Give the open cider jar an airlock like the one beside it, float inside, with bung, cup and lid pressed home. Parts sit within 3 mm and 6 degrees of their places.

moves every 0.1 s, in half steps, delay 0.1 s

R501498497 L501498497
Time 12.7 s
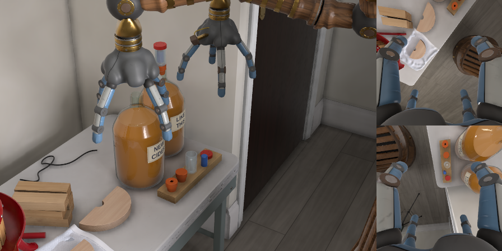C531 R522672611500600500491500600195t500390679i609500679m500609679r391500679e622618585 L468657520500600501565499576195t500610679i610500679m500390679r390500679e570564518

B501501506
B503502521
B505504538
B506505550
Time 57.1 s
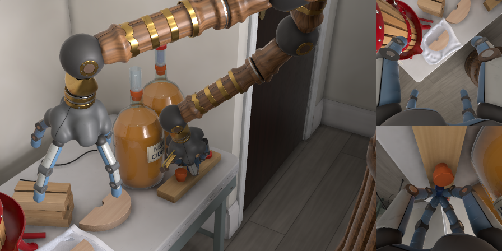C531 R506750608521585547484455588013t500477677i523502677m502509676r492497677e571625572 L440664482482597516550495587195t500610679i610500679m500390679r390500679e550571502

R516474503502518525500t500504498i493498497m497493496r508503496e560492516
R517480501501518527500t500504498m497493496r507503496e561494507
R516484499500518530500
R514488497500518530500
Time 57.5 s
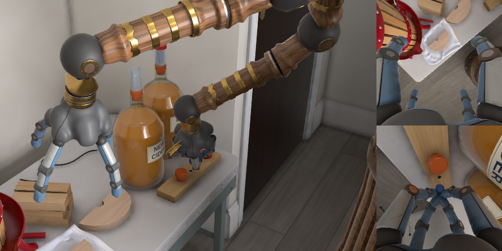C531 R509745609510588546504453588010t500478676i521502676m504508676r494496676e586624575 L441664482482597516550495587195t500610679i610500679m500390679r390500679e550571502

R514490497499520528500t500502499i496498498m496495497r505504497
R514494497497520528500t500503499i495498497m496494497r507504496
R514494497497518528500
R512494498497518528500e545492495
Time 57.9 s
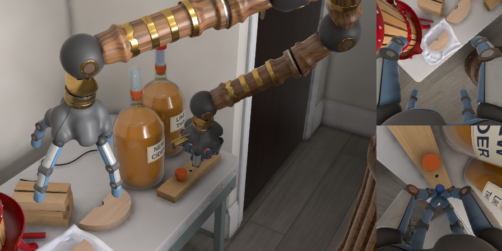C531 R511743609497590544527458587010t500478677i521503676m504508676r494496676e599623573 L441664482482597516550495587195t500610679i610500679m500390679r390500679e550571502

R512496498495520529500e542492494
R513496500493520530500
R513496500493518530500
R511498501493518528500
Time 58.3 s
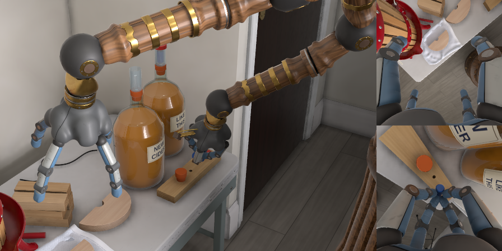C531 R513743608484589542548470582010t500478677i521503676m504508676r494496676e609621571 L441664482482597516550495587195t500610679i610500679m500390679r390500679e550571502

R511500502493518528500
R510500503493518528500e530496482
R509500501491518529500e527496480
R508502504491518529500e523500475
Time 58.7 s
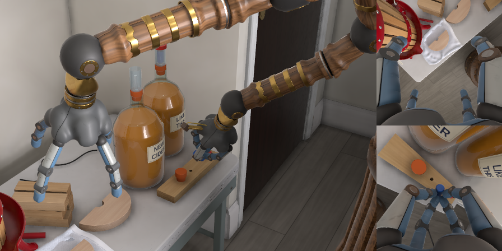C531 R514743609471587540564486576010t500478677i521503676m504508676r494496676e617620566 L441664482482597516550495587195t500610679i610500679m500390679r390500679e550571501

R508502504488518527500
R506502504488518527500e516506461
R506502506488518527500t500502499i497497498m496495497r505504497e512512449
R506504504486516528500i495497498m496494497r506504497e505512454
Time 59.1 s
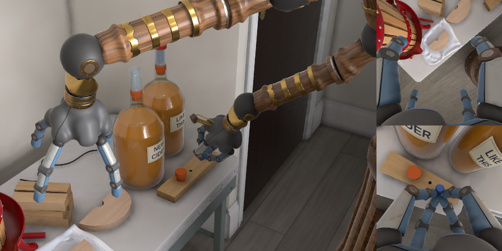C531 R515744610459583538575507566010t500478677i521503676m504508676r494496676e622621559 L441664482482597516550495587195t500610679i610500679m500390679r390500679e550571501

R506506504486516528500t500503498i495497497m496494496r507504496
R504508505486516528500t500502499i496497498m496495497r505504497
R504512507486516526500t500501500i498497499m496497498r504504498
R504514507486516526500t500501499i496497498m496495497r505504497
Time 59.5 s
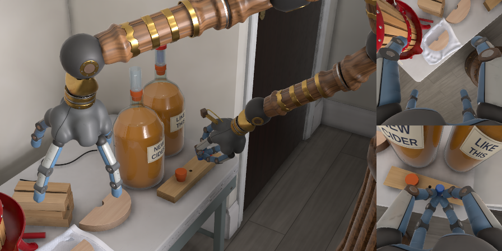C531 R515746611447577535579530554010t500478677i521503676m504508676r494496676e623622552 L441664481482597516549495587195t500610679i610500679m500390679r390500679e550571501

R504516505485514524500t500503498i495497497r506504496
R506518504487510519500m497493496
R505520503491508516500r507504496
R503520501t500501499i496497498m496495497r505504497
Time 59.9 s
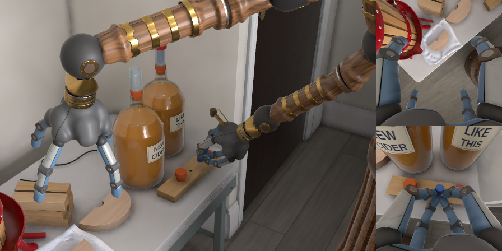C531 R516750613438571533577548543010t500478676i521503676m504508676r494496676e621623554 L441664482482597516550495587195t500610679i610500679m500390679r390500679e550571501

R502516499497502505500t500499500i500497500m496499499r501504499
Rt500498501i501497501m496500500r500504500
hold
R501498497
